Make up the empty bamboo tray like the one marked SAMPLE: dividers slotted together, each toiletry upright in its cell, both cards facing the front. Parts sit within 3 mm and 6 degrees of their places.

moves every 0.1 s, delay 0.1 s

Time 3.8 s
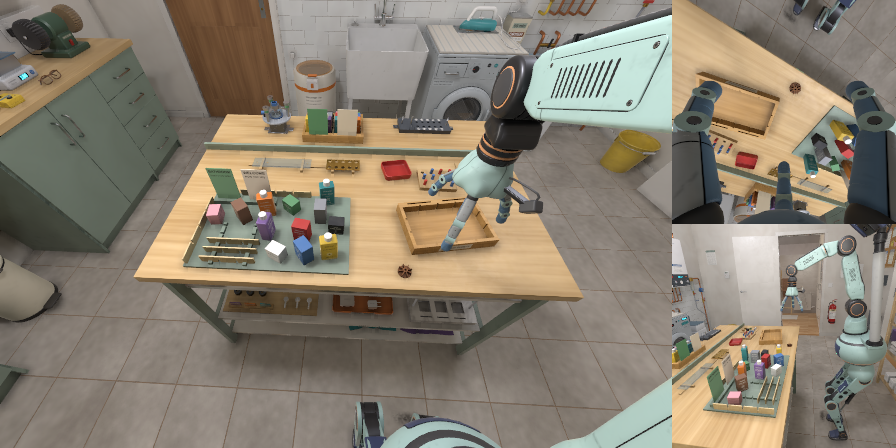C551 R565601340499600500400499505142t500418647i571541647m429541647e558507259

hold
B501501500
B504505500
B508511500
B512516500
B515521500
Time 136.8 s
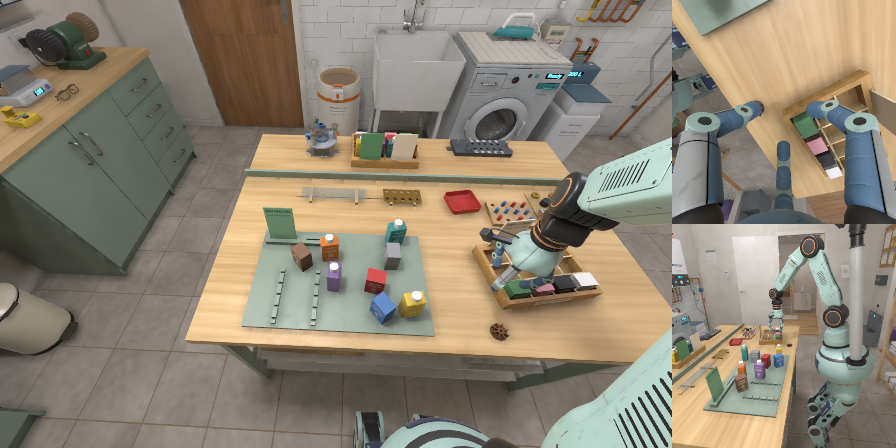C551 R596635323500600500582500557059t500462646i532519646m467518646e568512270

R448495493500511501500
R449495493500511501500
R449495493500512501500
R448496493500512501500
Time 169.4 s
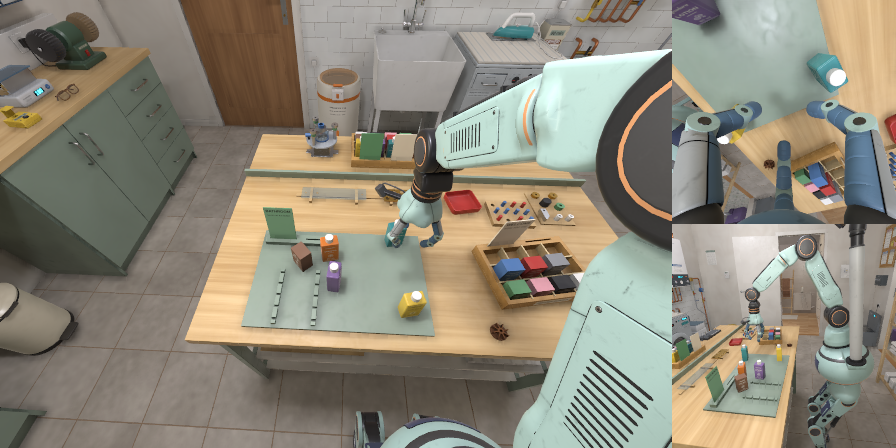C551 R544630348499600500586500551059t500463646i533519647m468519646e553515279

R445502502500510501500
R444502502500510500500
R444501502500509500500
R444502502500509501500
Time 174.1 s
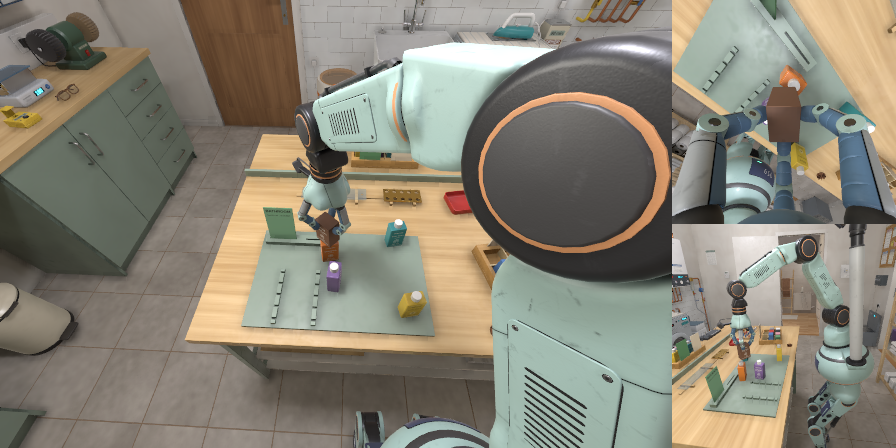C551 R500619350500600500596500526038t500472646i524513646m477513645e537519282

R556502499500491500500
R556502499500491499500
R556502498500491499500i493494497m507494497
R555503498500491499500
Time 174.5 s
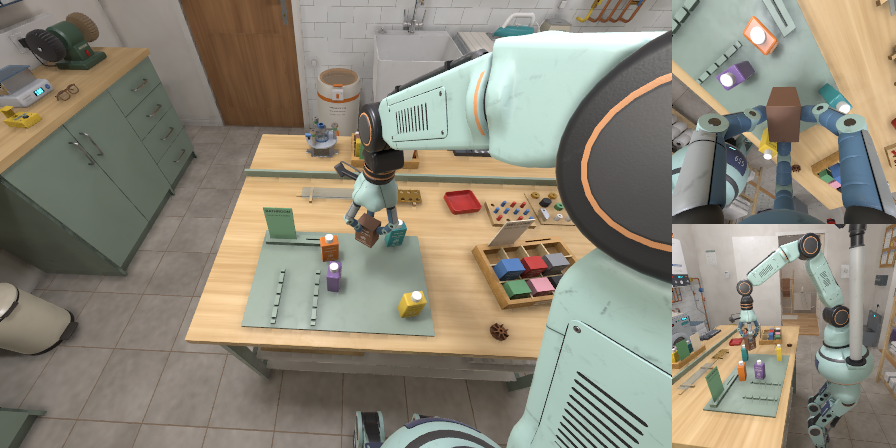C551 R525620349499600500592501540038t500472646i524513646m477513645e546515277

R556503499500491499500
R556503499499491499500
R556503499500491499500
R555502499500491499500
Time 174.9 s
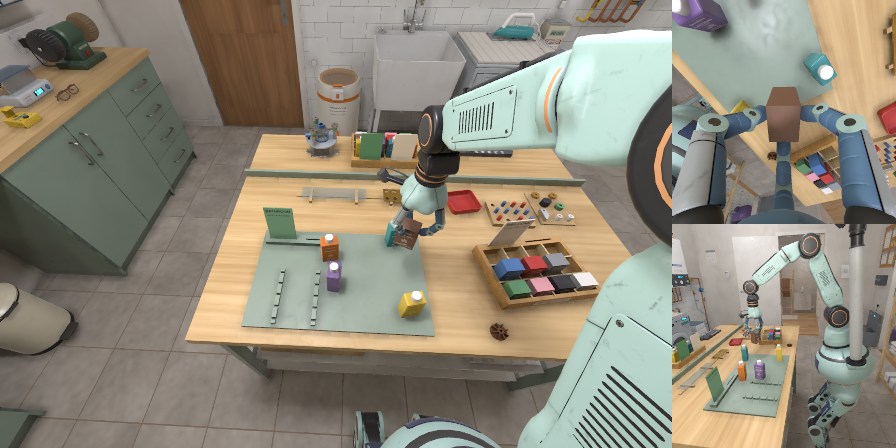C551 R549621349499600500586501552038t500472646i524513646m477513645e554513275

R556502498500491499500
R556503498500491499500
R556503499500491499500
R556503499499491499500
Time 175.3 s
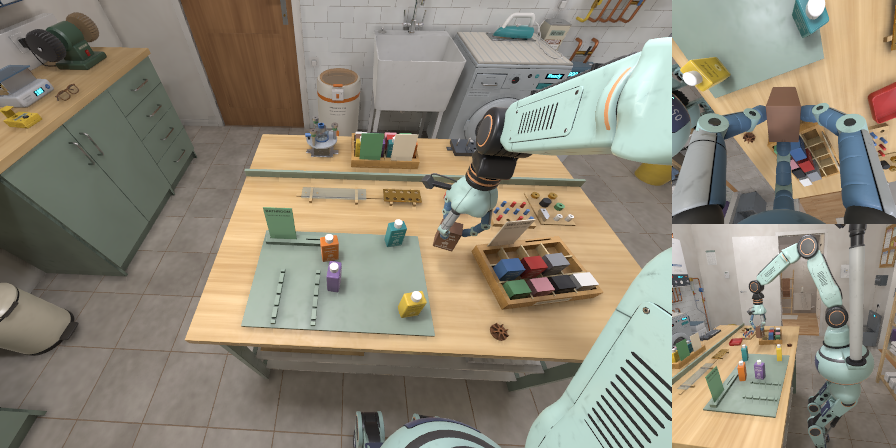C551 R574622349499600500578500563038t500472646i524513646m477513645e560513275

R555503499499491499500
R555503499500491499500
R555503499500491499500
R557502499500491499500
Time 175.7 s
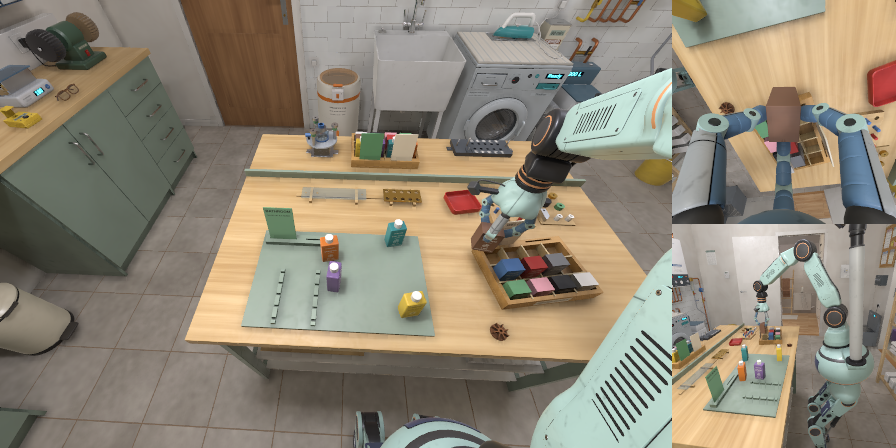C551 R598623348499600500569501573038t500472646i524513646m477513645e568516278

R557503499500491499500
R555503499500491499500
R554503499500491499500t500508497i493493498m506495498
R555502499500491499500
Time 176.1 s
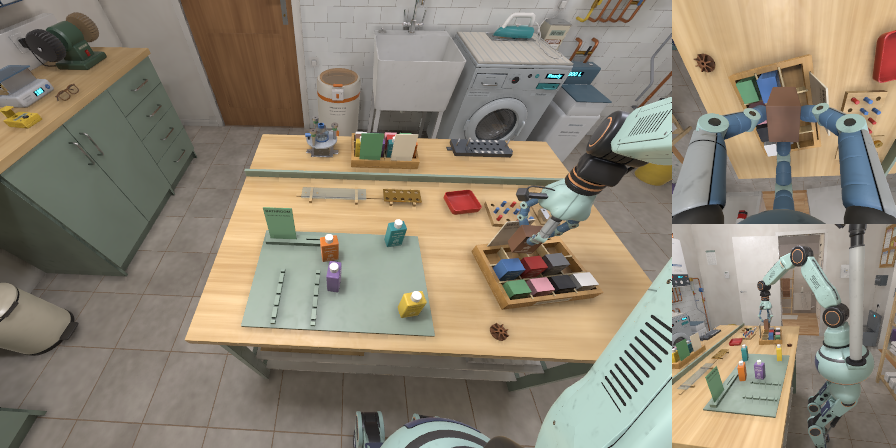C551 R623625348500600500558500582038t500472646i524513646m477513645e579521283

R555502498500492500500
R557503498500491500500
R556504499500491499500
R550504499500492499500
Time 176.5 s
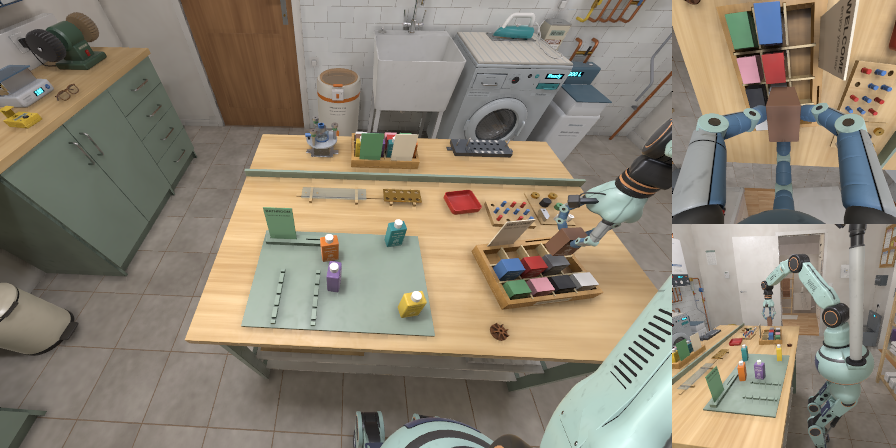C551 R647626347499600500546501589038t500472646i524513646m477513646e592529287

R542506499500493499500
R528517499
R514528500500498499500
R505531501
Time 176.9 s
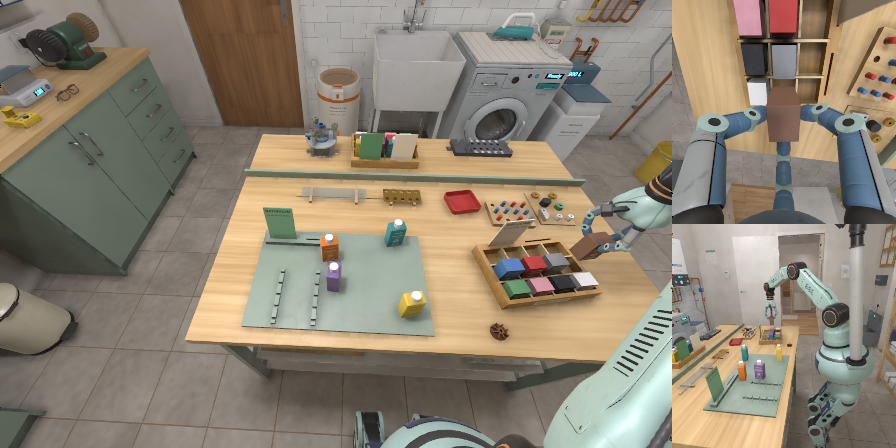C551 R663632347499600500539501592038t500472646i524513646m477513646e603539290

R500527500
R499517500
hold
hold
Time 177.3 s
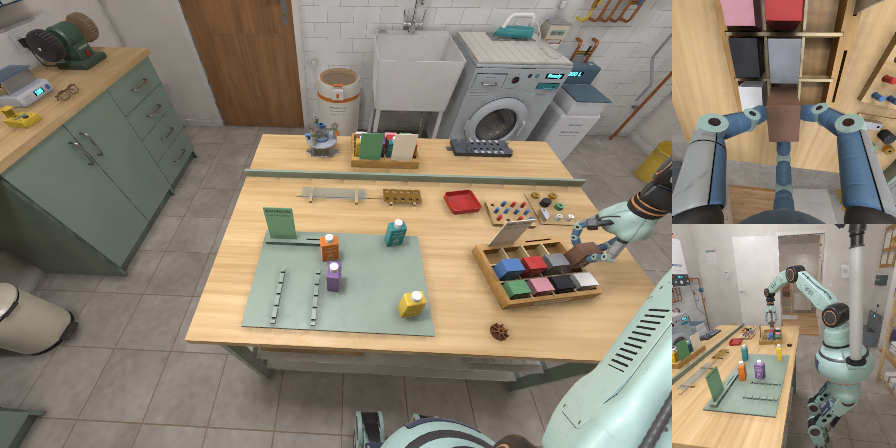C551 R664641347500600499538500593038t500472646i524513646m477513646e606543292

R500499500
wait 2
R501506500500501502500
R502513501500502504500
R502519501
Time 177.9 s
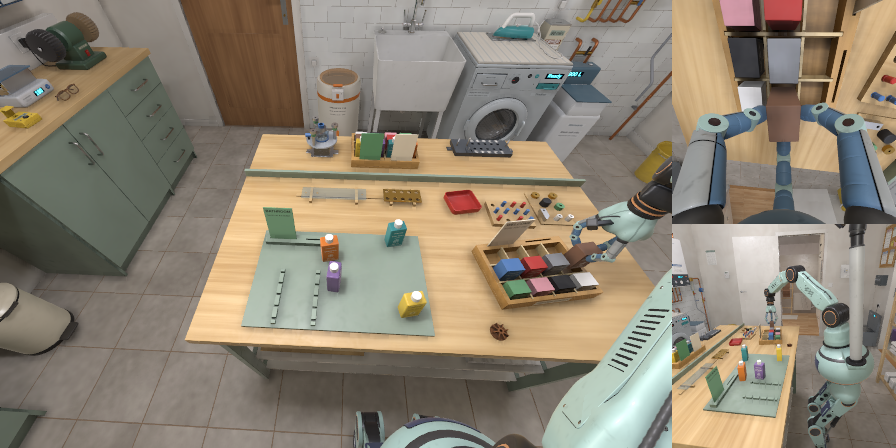C551 R664642347499600500539501592038t500472646i524513646m477513646e607544293

R501521500
R500518499
R500513500
R500506500
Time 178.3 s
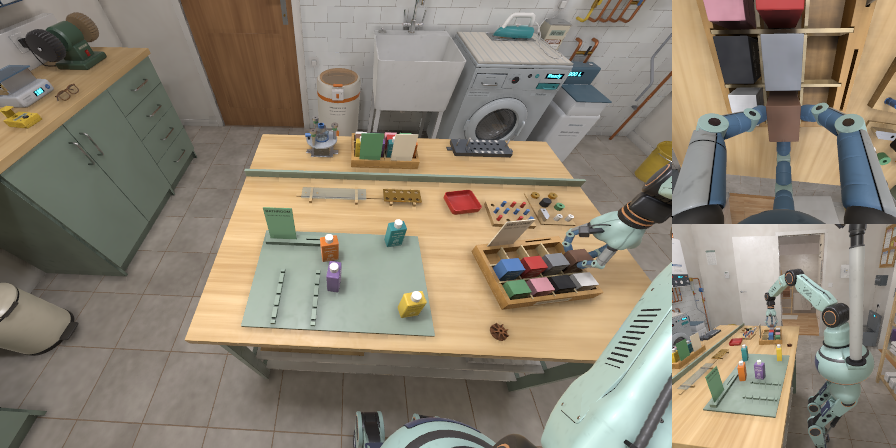C551 R664650347497600499540502592038t500472646i524513646m477513646e609549294

hold
hold
R500501500500500501500t500507498i495495498m504496499
Rt500502499i498498499m501499499
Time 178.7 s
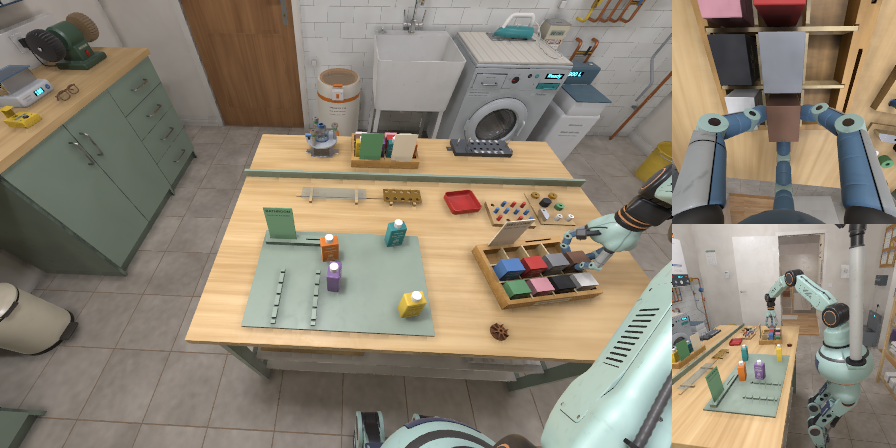C551 R664651347497600500540502592038t500472646i524513646m477513646e609549295

Rt500499500i501501500m499501500
Rt500497500i503502500m497502500
Rt500496500i504502500m496502500
hold
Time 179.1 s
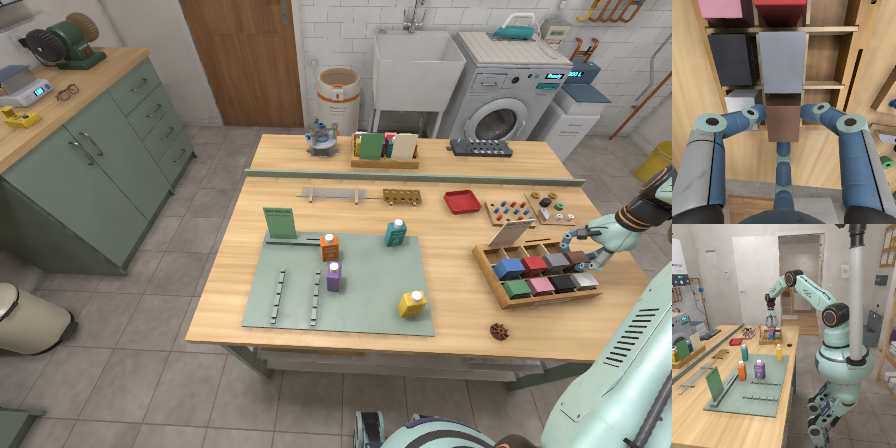C551 R664652347496600500540502592043t500469646i526514646m475514646e610550295

Rt500499500i503502500m498502500
Rt500499500m498502500
hold
Rm499501500
Rm499501501
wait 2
R500492500
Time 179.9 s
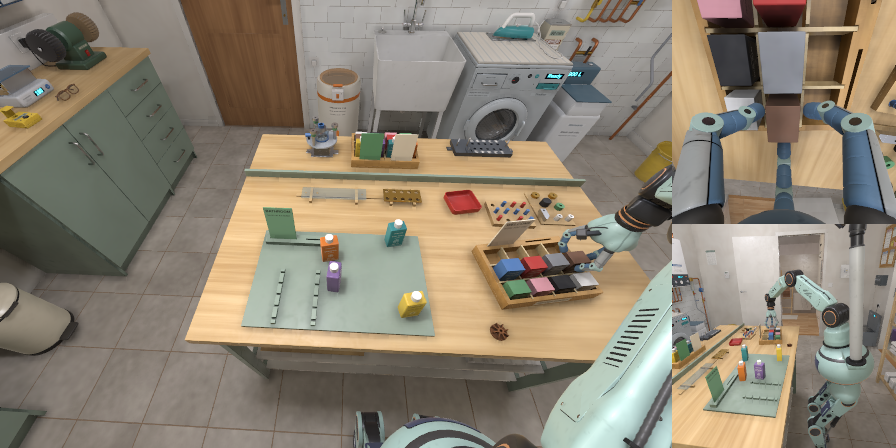C551 R664652347496600500540502592051t500467646i529517646m471517647e610550295

R500484500
R499476500
R496472500
R485478499
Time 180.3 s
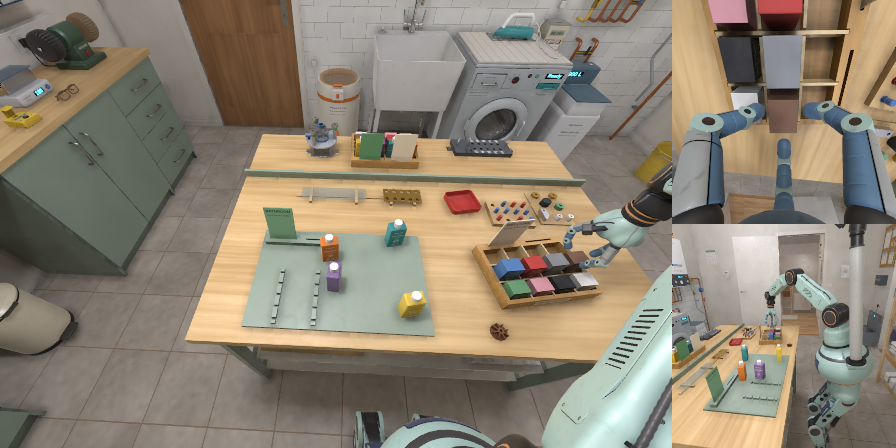C551 R664645347496600500540502592052t500467646i529517646m470517647e608547293

R472490498
R460496497
R451497497500500499500
R447497496
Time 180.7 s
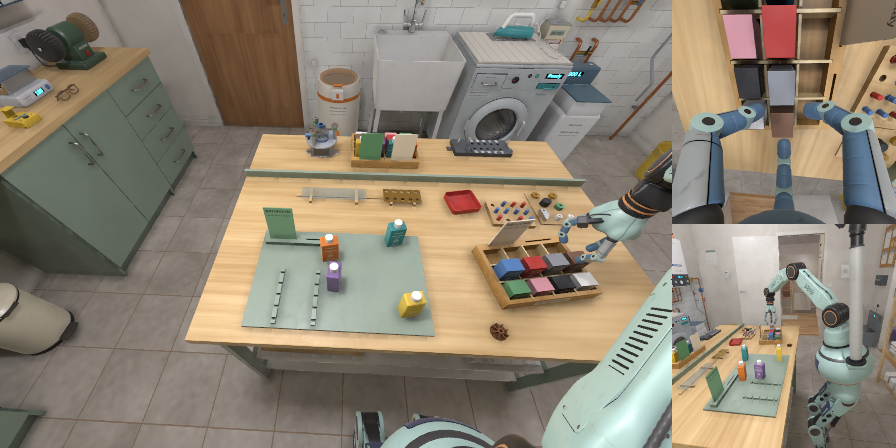C551 R653639346496600500540502592052t500467646i529517646m470517647e601538291

R447497496
R447498496
R448498496
R447498496500501500500
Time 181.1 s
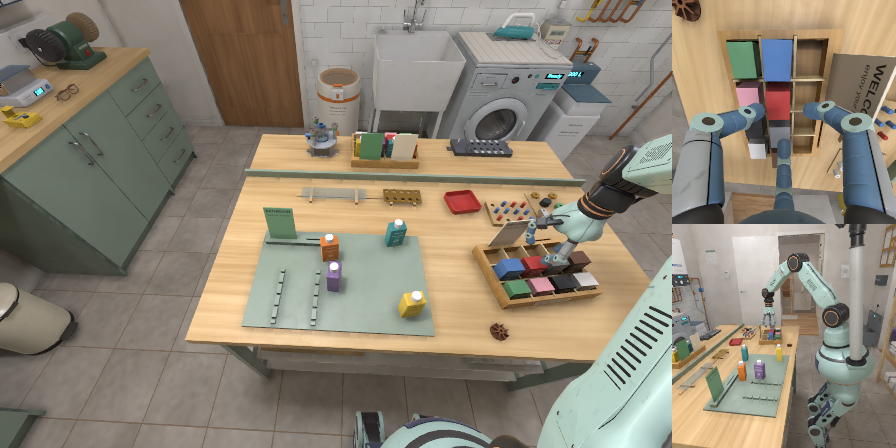C551 R630638345498600500540501592052t500467646i529517646m470517647e587527287

R447498496
R446498496
R447498497
R448498497
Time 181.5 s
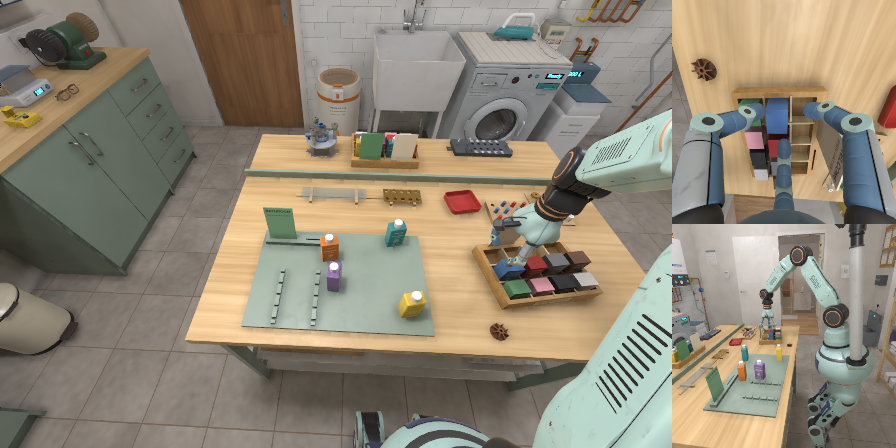C551 R607637343498600500541501591052t500467646i529517646m470517647e575520283

R447498496
R447498496500500500500
R447498496
R447498497
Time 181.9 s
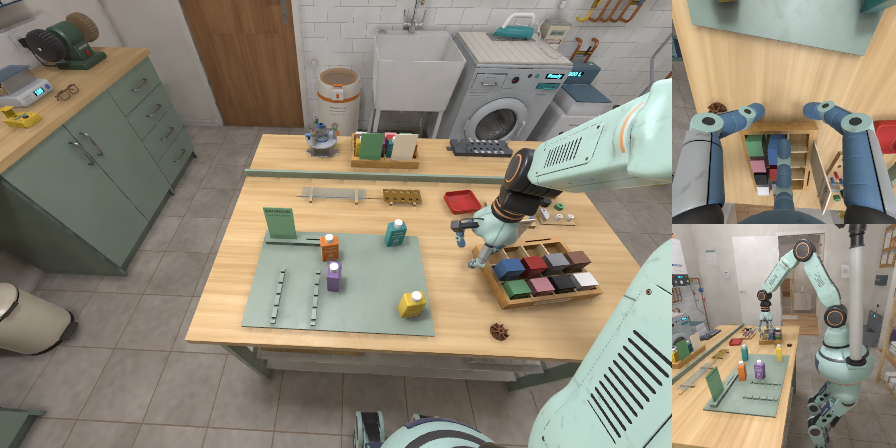C551 R584636341499600500541501591052t500467646i529517646m470517647e566516279

R448499497
R447499496
R446498496500501500500
R446498496
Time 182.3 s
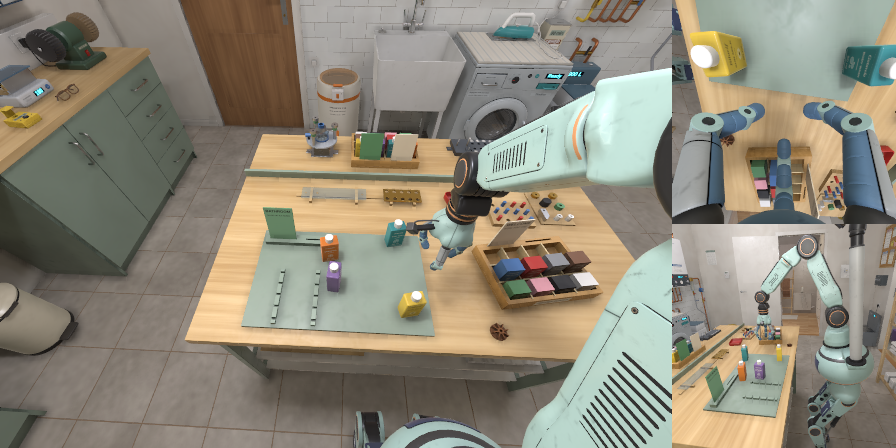C551 R561636339499600500541500591052t500467646i529517646m470517647e558513276

R448498497
R448498497
R447498497
R447499496
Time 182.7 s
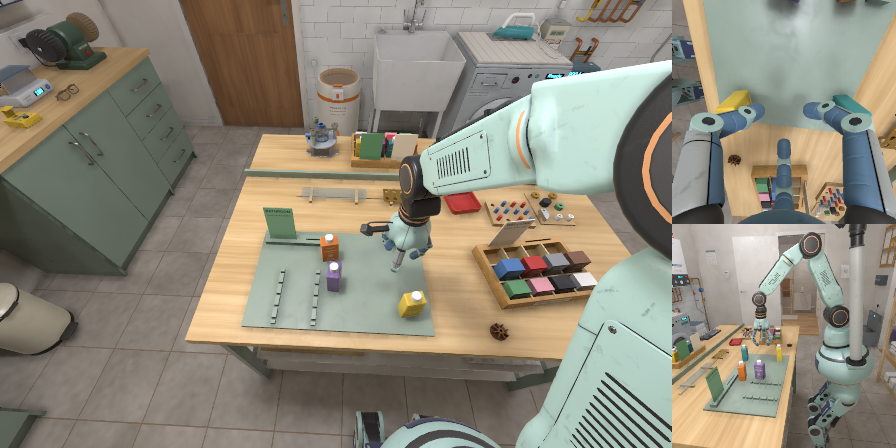C551 R537635337500600500542500591052t500467646i529517646m470517647e551513274

R448499496
R447499497
R450500497500500500500
R459501497
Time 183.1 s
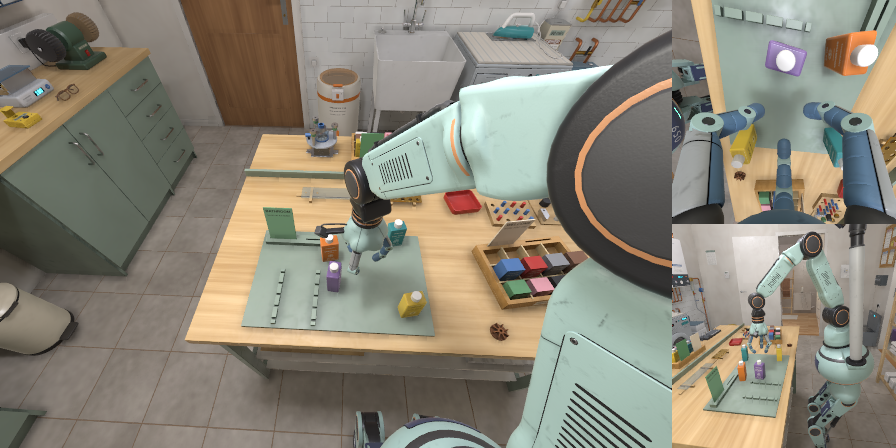C551 R514634335500600500542500591052t500467646i529517646m470517647e543515276

R470502498
R485502499
R496501500
hold
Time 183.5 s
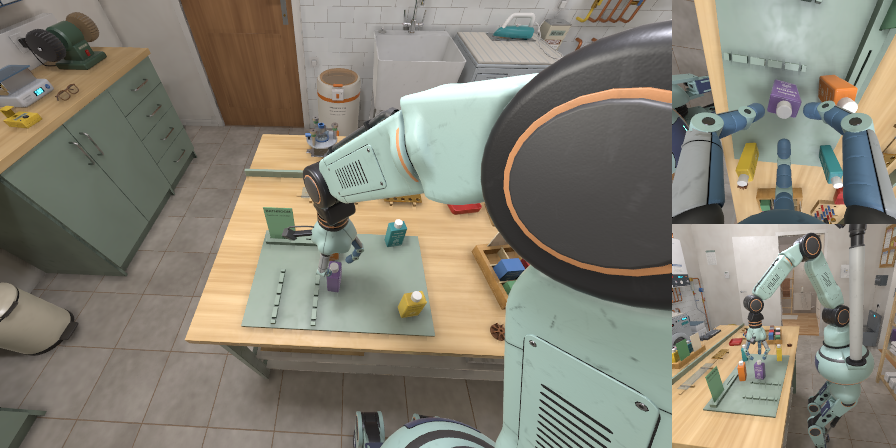C551 R501635334501600500542500591052t500467646i529517646m470517647e537517278

hold
hold
R500508500t500504501i496498500m505497500
R500516500500501500500
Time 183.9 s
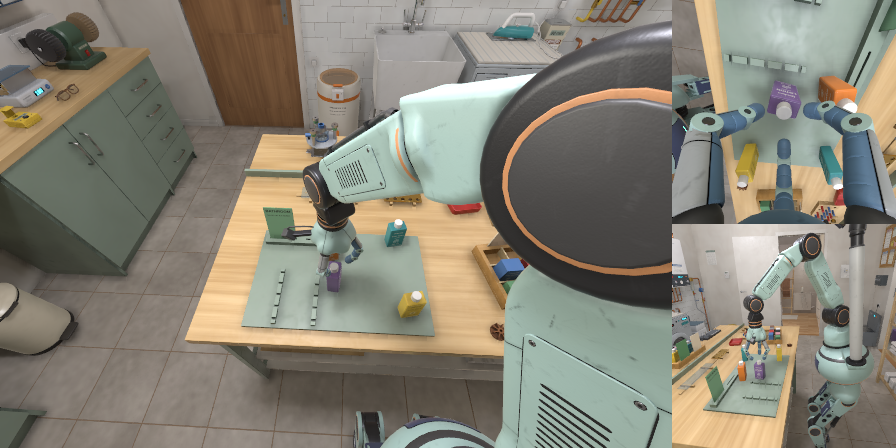C551 R501635334500600500542500591052t500467646i529517646m470517647e537517278

R500517500t500504500i496498500m505497500
R500513500t500505500i496498500m504498500
R500507500t500504499i497498499m504498499
Rt500507498i493496497m508496497
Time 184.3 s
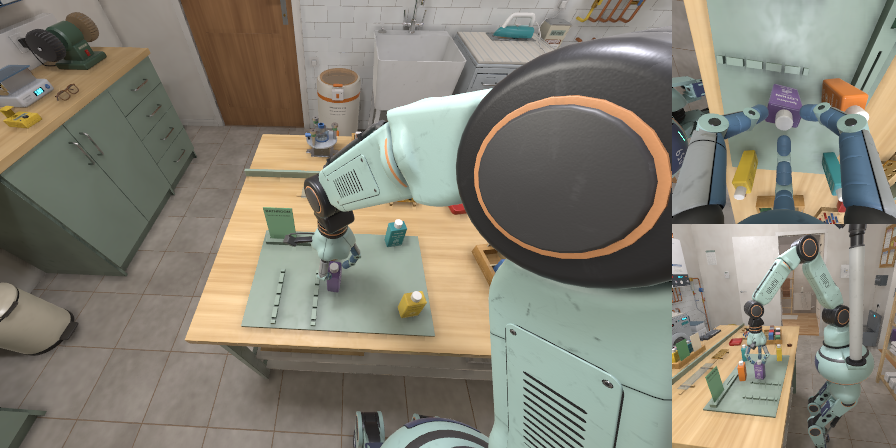C551 R501641334500600500542500591040t500472647i525514646m476514647e536519281

Rt500501500i498499500m502499500
Rt500503499i496498499m504497499
Rt500503501i499499502m502499501
Rt500510501i492496501m507496501
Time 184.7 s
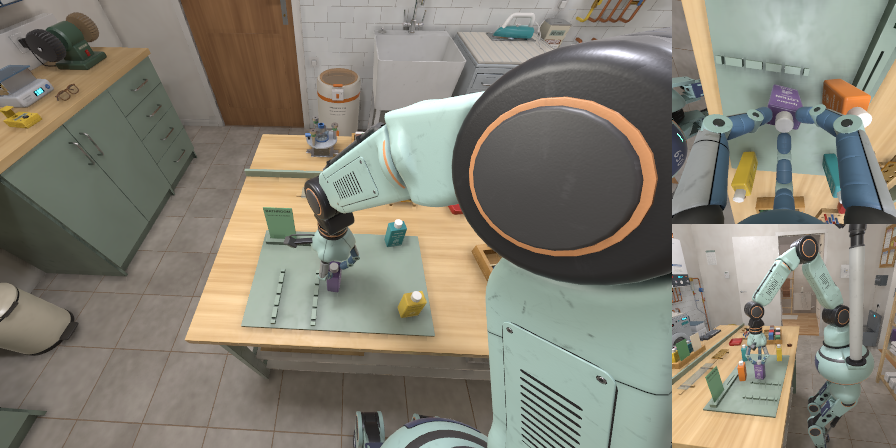C551 R501642334500600500542500591031t500476646i521512645m481511646e535519281

Rt500502501i499499501m499500501
Rt500503499i494497498m506497498
Rt500507496i490494495m511493495
Rt500509496i489494495m512493495
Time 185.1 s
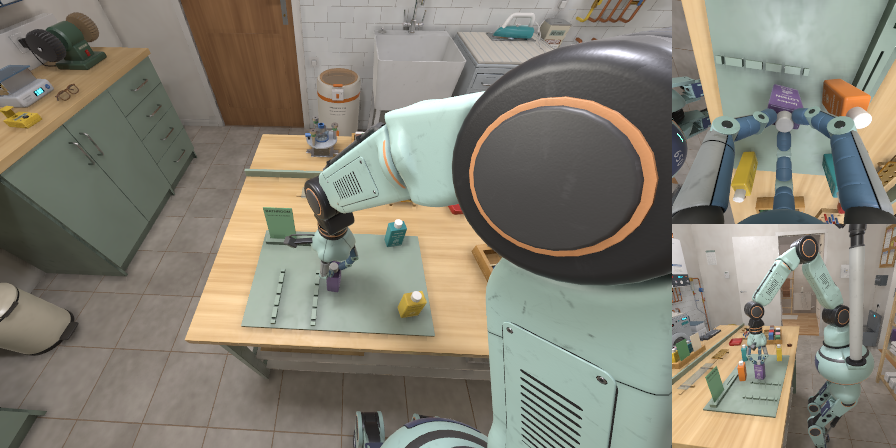C551 R501642334500600500542500591021t500482646i516509646m484509646e535519281

Rt500506498i492496497m509495497
R500500500t500507498i491496497m509495496
Ri491496496m510495495
Rt500507497
Ri490495495
R500499500
R500493500t500508496m511494494
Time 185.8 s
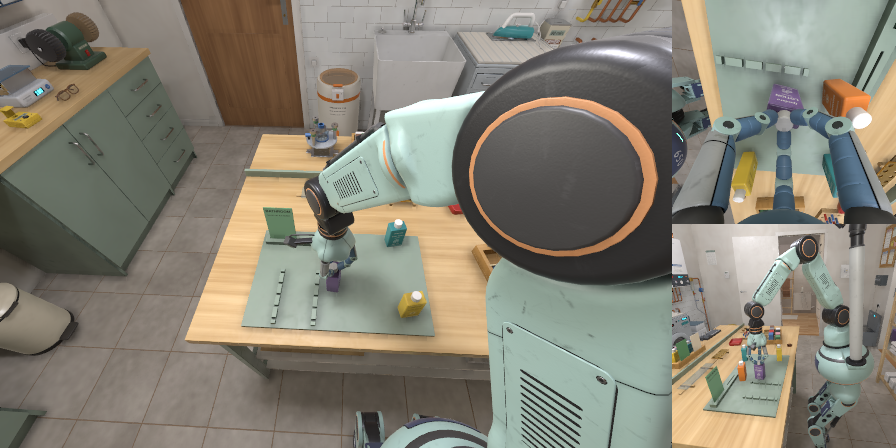C551 R501642334500600500542500591016t500484646i515508646m486508646e535519281

R502486500i489494494
R512480502500503500500
R523476504500506500500i488494494m512493493
R535475505500509500500t500509496i487493493m513493493
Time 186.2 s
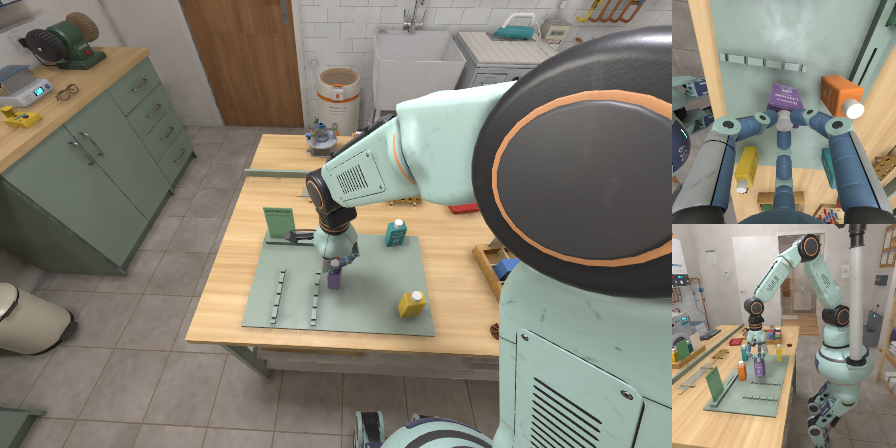C551 R503637335500600500544500590016t500484646i515508646m487508646e538517279

R544476506500511500500
R547477507500511500500
R549478508500512499500
R548480508500512499500
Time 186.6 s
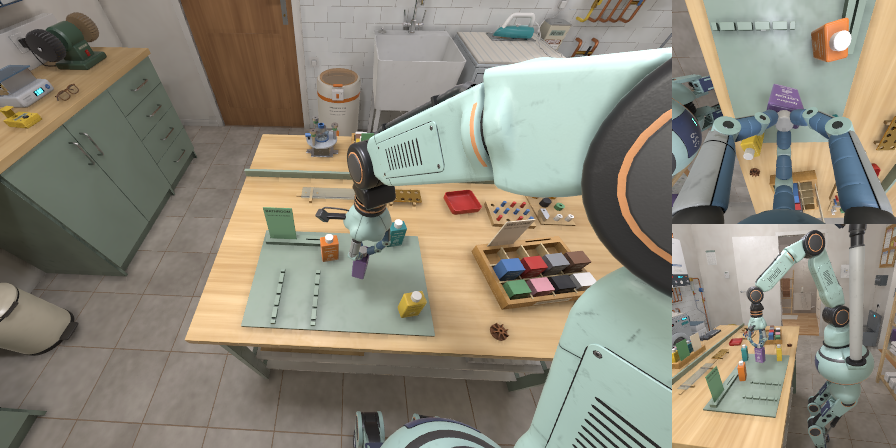C551 R521626337499600500557500582016t500484646i515508646m487508646e547512272

R549480507500512499500
R550481507500513499500
R550483508500513499500
R550486508500513499500
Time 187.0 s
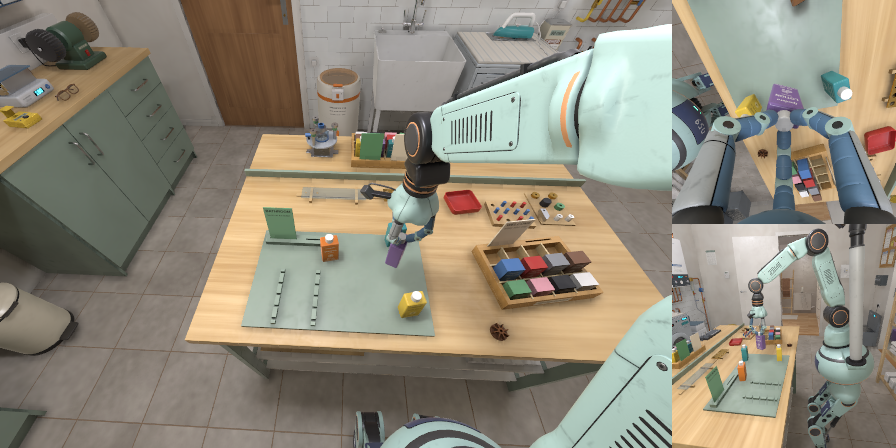C551 R542618341500600500571500570016t500484646i515508646m487508646e553510267

R552487508500513499500
R551489508500512499500
R552490508500513499500
R551490509500513499500
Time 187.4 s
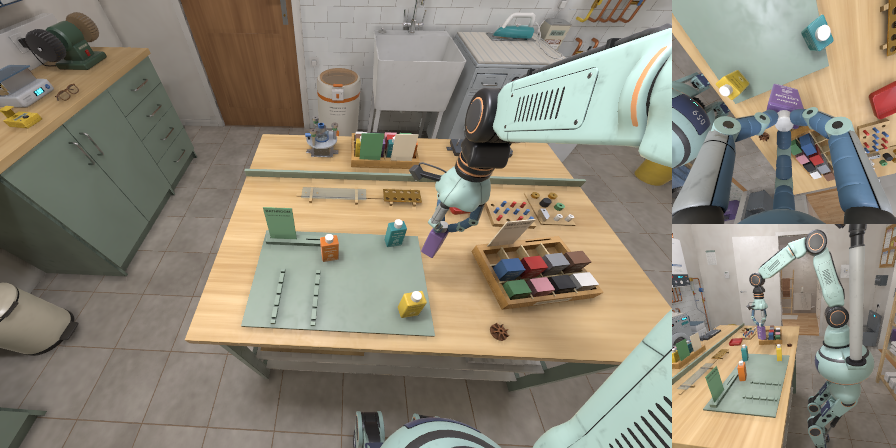C551 R564612344500600500583500555016t500484646i515508646m487508646e558510267

R552490508500513500500
R551490508500513500500
R552490508500513499500
R552491508500513499500
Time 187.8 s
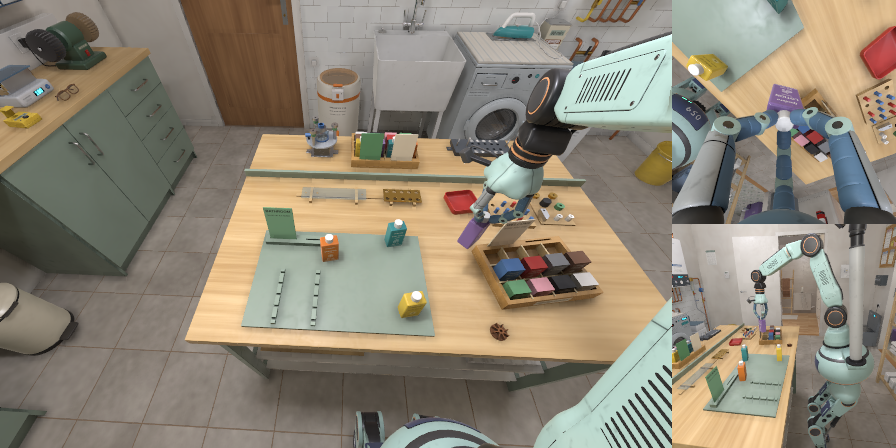C551 R586607348499600500592501538016t500484646i515508646m487508646e564512271

R551492508500513499500
R552497508500513499500
R550505508500512499500
R546516508500511499500
